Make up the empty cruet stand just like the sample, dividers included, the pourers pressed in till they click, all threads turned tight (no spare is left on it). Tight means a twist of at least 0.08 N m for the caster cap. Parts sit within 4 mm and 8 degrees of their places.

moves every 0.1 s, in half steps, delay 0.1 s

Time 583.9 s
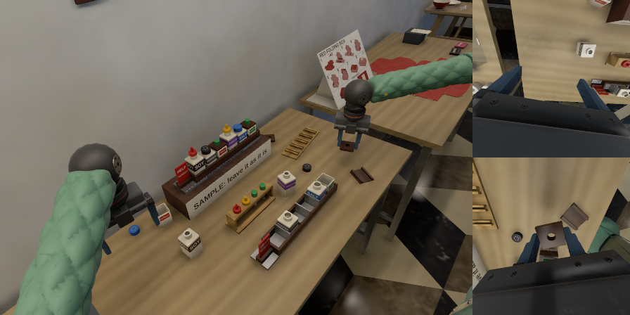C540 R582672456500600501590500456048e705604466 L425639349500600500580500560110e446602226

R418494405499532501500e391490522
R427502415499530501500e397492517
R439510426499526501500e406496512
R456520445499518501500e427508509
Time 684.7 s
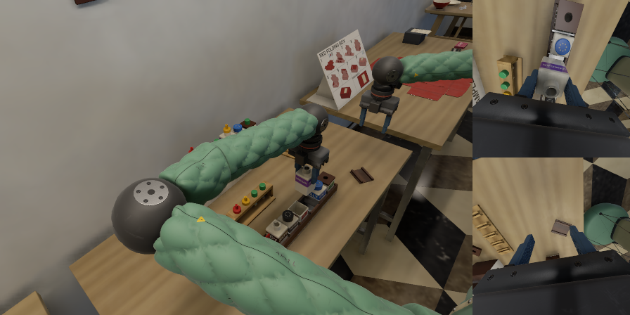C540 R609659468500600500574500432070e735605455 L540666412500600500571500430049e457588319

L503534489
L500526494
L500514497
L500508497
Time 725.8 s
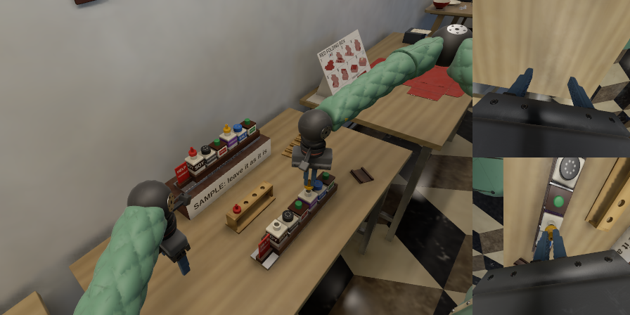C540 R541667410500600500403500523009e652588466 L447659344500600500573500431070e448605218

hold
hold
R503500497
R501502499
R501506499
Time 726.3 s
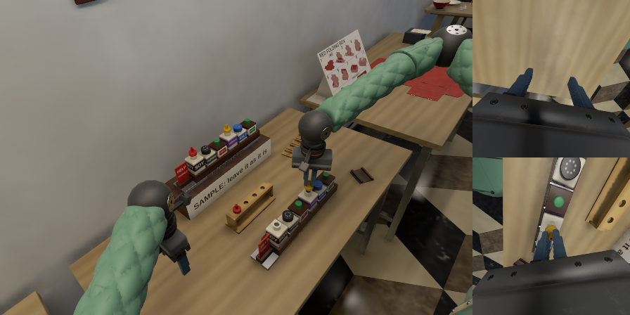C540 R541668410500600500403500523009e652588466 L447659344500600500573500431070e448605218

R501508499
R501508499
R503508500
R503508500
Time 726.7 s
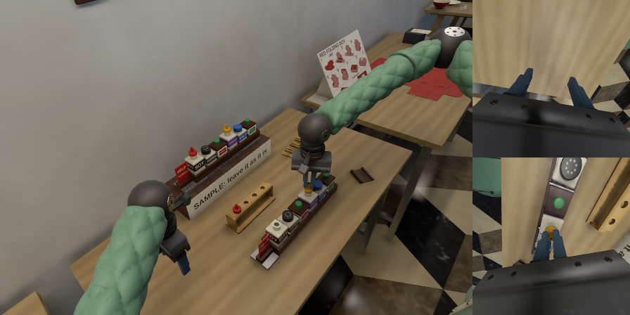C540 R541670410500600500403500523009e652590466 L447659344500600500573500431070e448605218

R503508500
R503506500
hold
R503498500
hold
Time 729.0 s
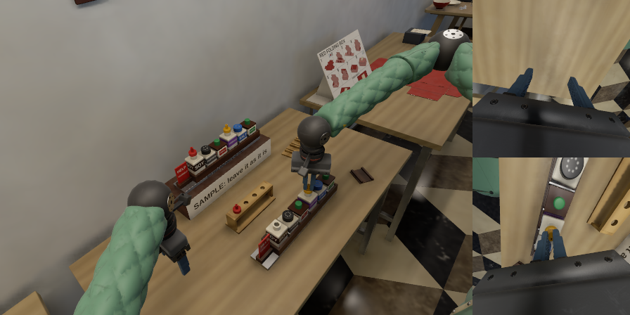C540 R541672410500600500403500523009e651591466 L447659344500600500573500431070e448605218

hold
hold
R503500500500500500510 L513496515500500500460
R503496500500500500508 L526496536
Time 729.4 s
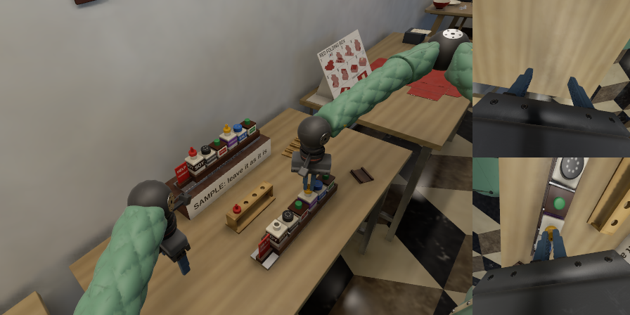C540 R541672410500600500403500523009e651591466 L447659345500600500573500431070e448605219

R503482500 L543496566
R506464500 L557496588e477472601
R514448506 L566494602e479466618
R527440516500500500540 L570494609e484466632
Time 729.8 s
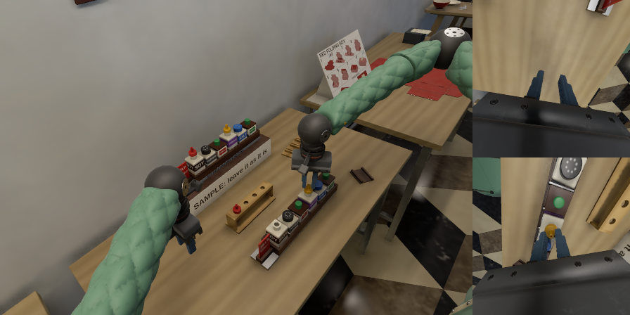C540 R541668411500600500403500523017e653588466 L456659359500600499573500431030e444599237

R553446536500500500540 L573498612e489470638
R579460556500500500540 L572502610
R598474571500500500538e619510507 L573508612
R602488572e619516501 L568516606
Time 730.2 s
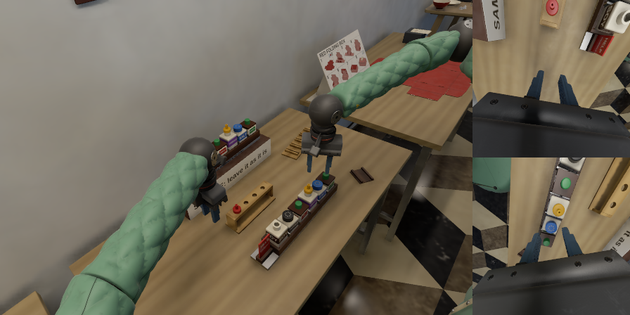C540 R554658420500600500403500523057e674586467 L470659383500600499573500431030e443594264

R601496574e618520497 L557532591
R603498574e621526492 L548544575
R602500573e617530487 L531550544
R603502574e614534481 L516548521
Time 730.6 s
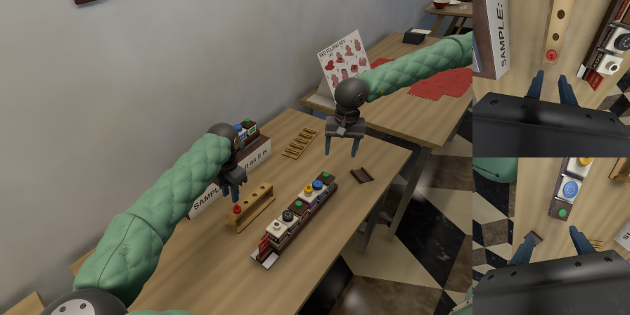C540 R578657438500600500403500523069e701590465 L482669402500600499573499431030e444595283

R602504573e608534477 L504536504
R599506572e599536473 L500524500
R595504571e594530470 L500516497
R584502562 L500510497
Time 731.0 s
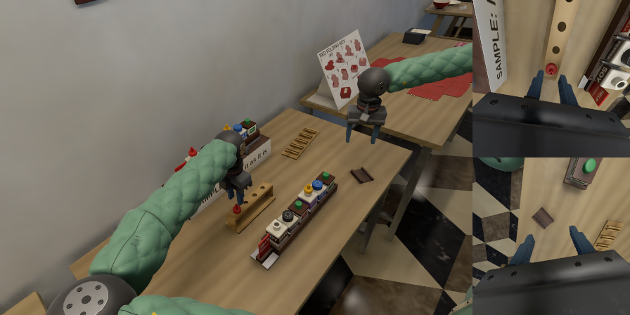C540 R596659452500600500403500523069e725597458 L483675404500600500573500431030e444597285

R571500549
R553500536 L499502499
R537498526
R523498517
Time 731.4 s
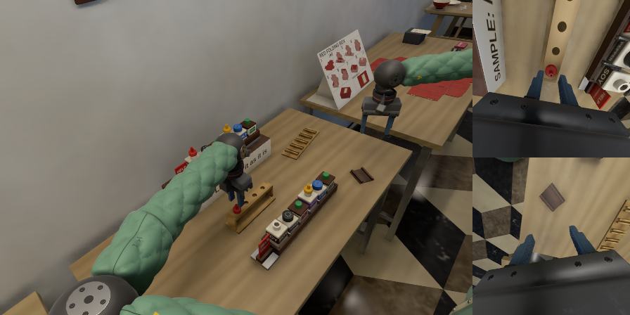C540 R610659462500600500403500523069e737602453 L483676404500600500573500431030e444598285

hold
R501496499
hold
R500496497
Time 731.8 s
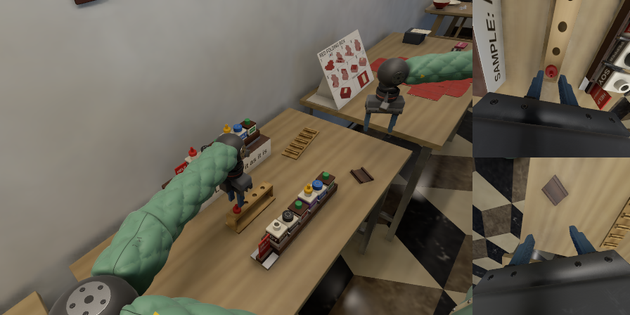C540 R612659464500600500403500523069e738602453 L483676404500600500573500431030e444598285

hold
hold
R497496497 L499498496
R496496496 L498498494
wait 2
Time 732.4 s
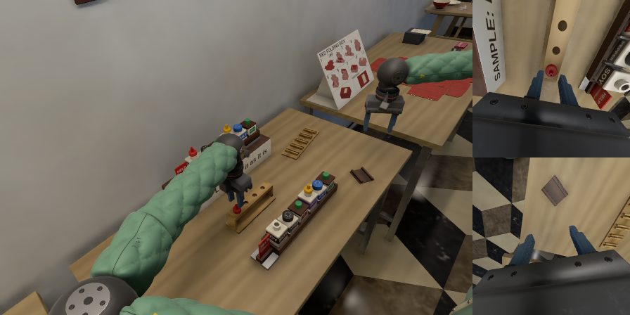C540 R612659464500600500403500523069e737602453 L482676403500600500573500431030e444598285

hold
L500512497
L499526496500498500500
L499530496
L499520496500500500470
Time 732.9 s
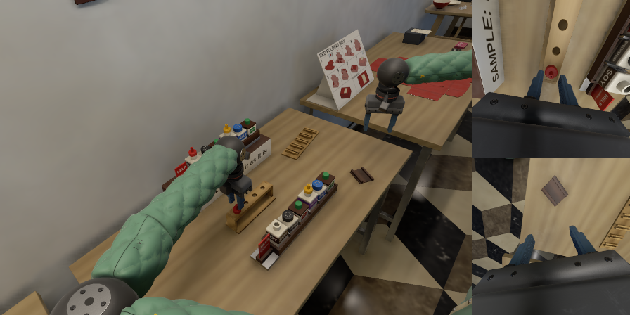C540 R612659464500600500403500523069e737602453 L482680403500600499573500432030e443600285

L500510497
hold
hold
hold
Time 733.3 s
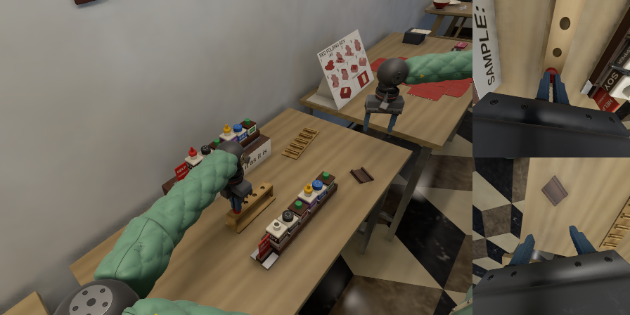C540 R612659464500600500403500523069e738602453 L482682403500600499573500432008e443601285

hold
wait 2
L500480497
L502462496e503484503
L508442491e503474497
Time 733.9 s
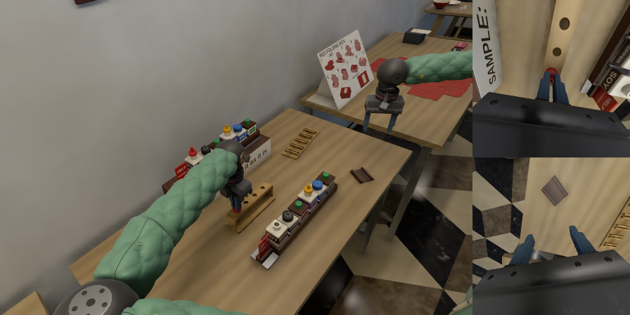C540 R611659464500600500403500523069e737602453 L482679403500600499573500432008e444599285

L519430483e503472495
L542426466e502474487
L566428444e503470479
L582444432e501476477
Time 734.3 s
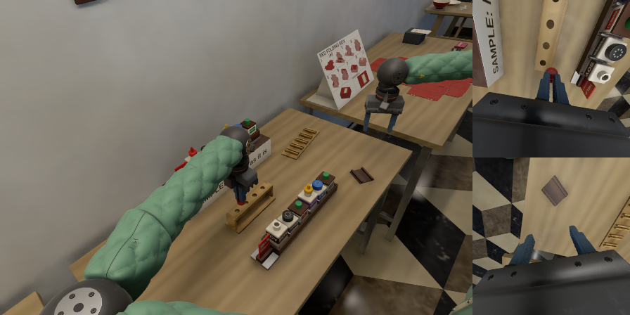C540 R612659464500600500403500523069e738602453 L491665397499600500573500432008e444592280

L589460426e501482480
L585484430e501492489
R499498499 L572500439e501502499
L551518458e500508506
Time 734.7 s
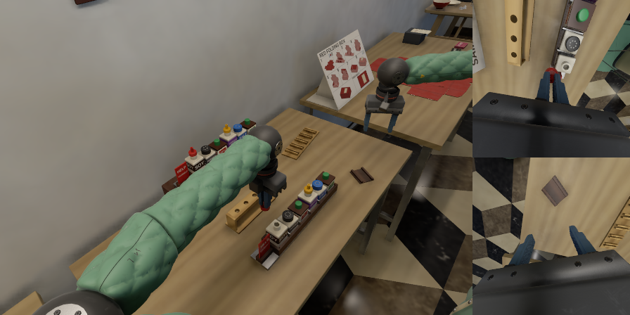C540 R612659464500600500403500523069e737602453 L508660383499600500573500432008e444589275

L531528472499500499500
L514528485
L505524493
L500516497
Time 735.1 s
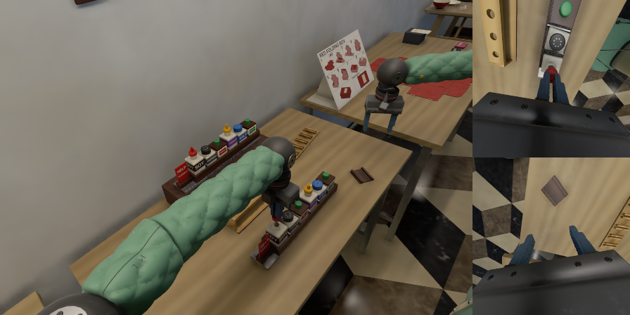C540 R611659464500600500403500523069e737602453 L512666379500600499573499432008e444591276

L500508497
L500504497
hold
hold
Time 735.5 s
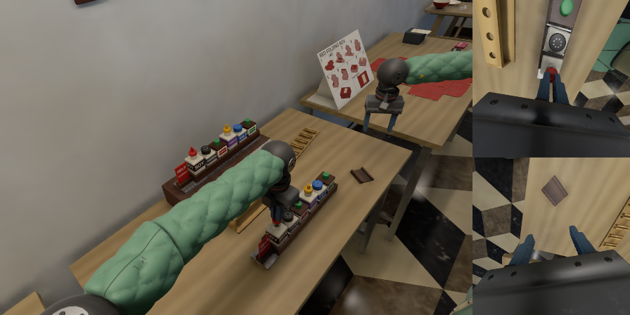C540 R612659464500600500403500523069e737602453 L512667379500600499573499432008e444592276

hold
L499500499
L499502499
L500506497
L500508497
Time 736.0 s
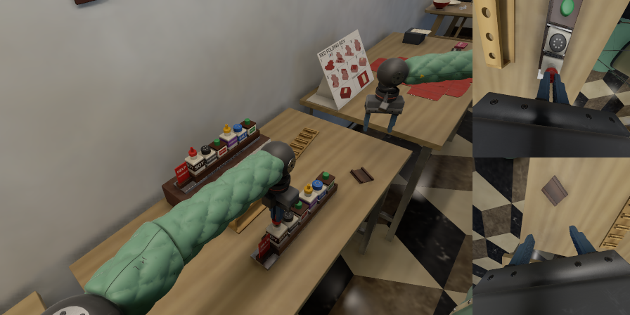C540 R611659464500600500403500523069e737602453 L512668380500600499573499432008e443593276

L500510497
L500508497
L500508497
L499508496
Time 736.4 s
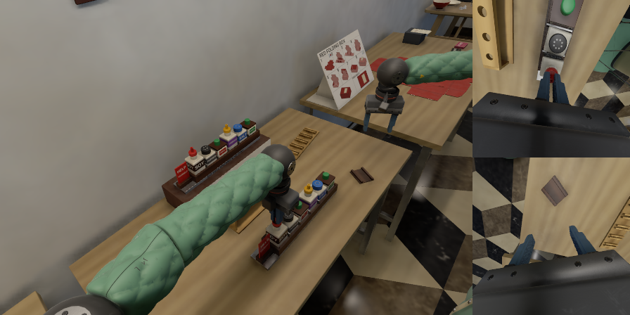C540 R611659464500600500403500523069e737602453 L512671379500600499573499432008e443594277

L499506496
hold
L500498497
hold
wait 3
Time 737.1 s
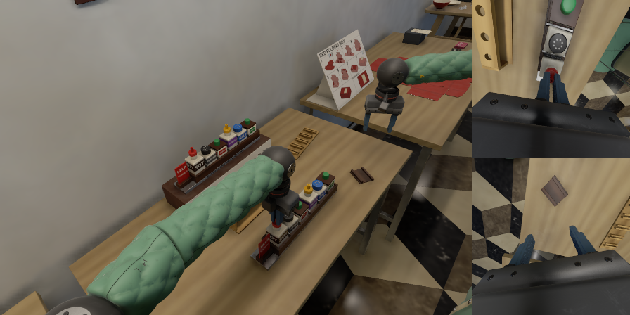C540 R611659464500600500403500523069e737602453 L512671379500600499573500432008e443594276

hold
L499508499
L499516499
L499524499
L499532499
L499534499
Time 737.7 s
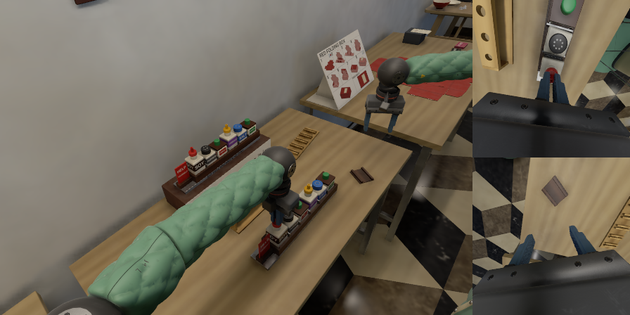C540 R612659464500600500403500523069e737602453 L512672379499600499573500432008e443595277

L499534496
hold
L499532496
L500524497
L500516497
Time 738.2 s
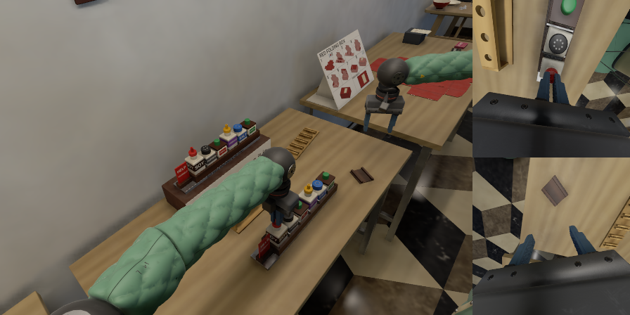C540 R612660464500600500403500523069e737602453 L512672379500600500573500432008e443595277

L500508497
L500502497
L500500497
hold
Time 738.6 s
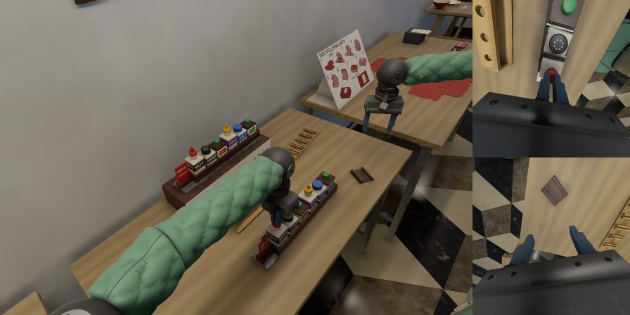C540 R611660464500600500403500523069e737602453 L512672380500600499573499432008e443596277

hold
hold
L499500496500500500510
L499500496500500500509
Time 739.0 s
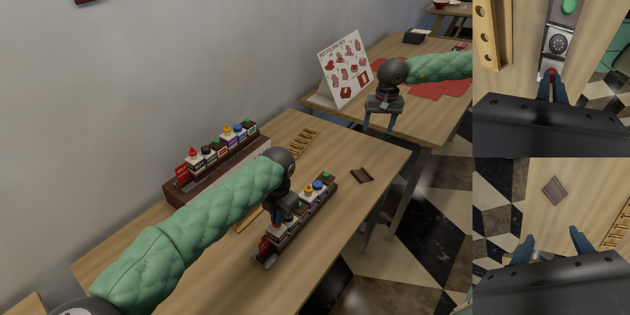C540 R612659464500600500403500523069e737602453 L512672380500600499573500432008e443595276

hold
hold
L500498497
L500484497
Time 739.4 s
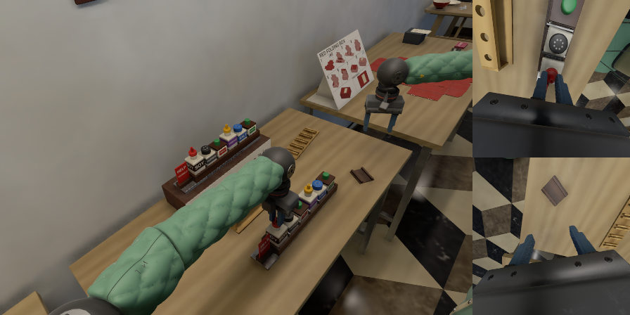C540 R612659464500600500403500523069e737602453 L512672379500600499573500432017e443595276

L500464497e504484504
L499442496e506470498
L496426496500500500540
L488416489500500500540
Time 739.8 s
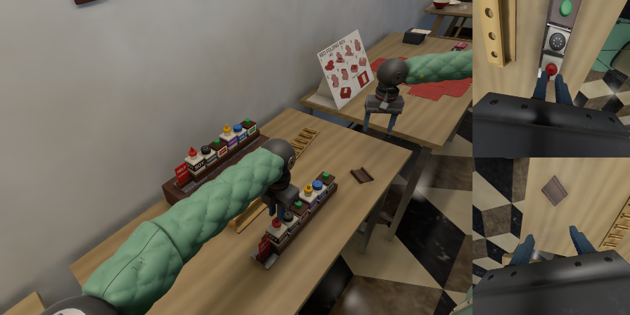C540 R612659464500600500403500523069e737602453 L512661379500600499573500432017e444590274

L480416483500500500540
L472434477500500500540
L469456474501500499523
L473478479e499500472
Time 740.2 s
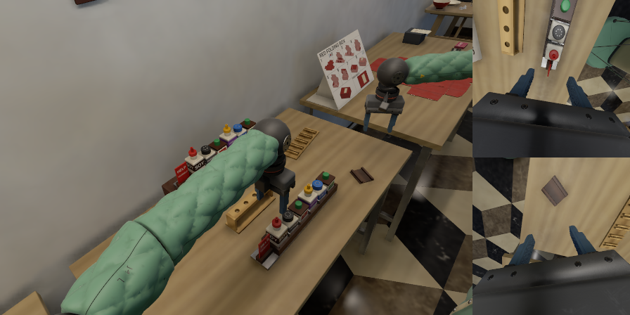C540 R612659464500600500403500523069e737602453 L507648375500600500573500432070e444587266

L483488483
L492496491
hold
hold
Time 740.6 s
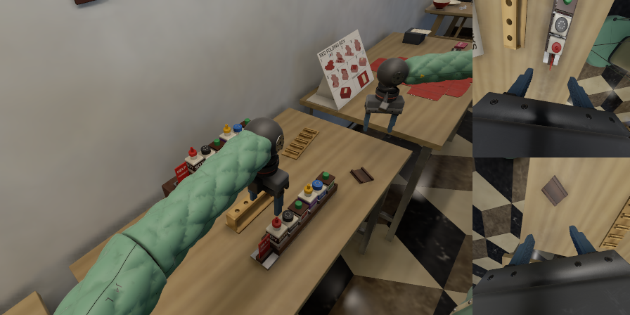C540 R612659464500600500403500523069e737602453 L504647374500600500573500432070e444587262

hold
hold
hold
hold
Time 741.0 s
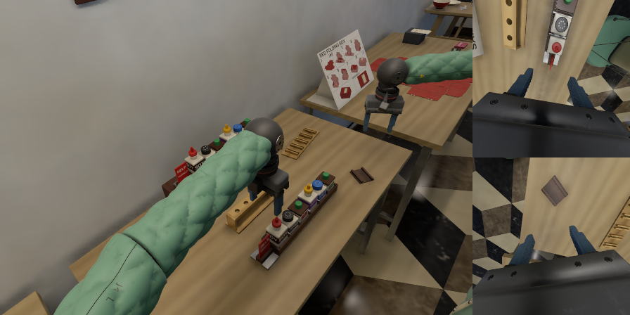C540 R611659464500600500403500523069e737602453 L504647373500600500573500432070e444587262

hold
hold
hold
hold
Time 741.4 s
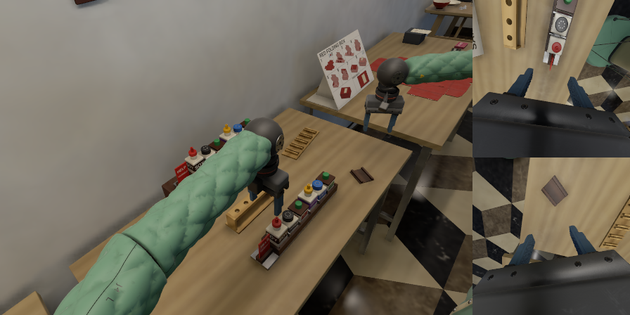C540 R611659464500600500403500523069e737602453 L504647373500600500573500432070e444587262

done
